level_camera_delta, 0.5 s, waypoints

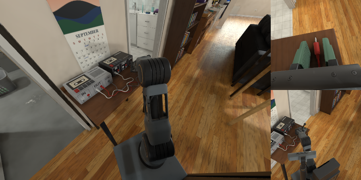R 100 466 675, 53 54 65, 77 0 -63, 30. Base. Camera 489, 0 73 68, 100 0 0

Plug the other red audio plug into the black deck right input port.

R500502500500500500472 B500500500
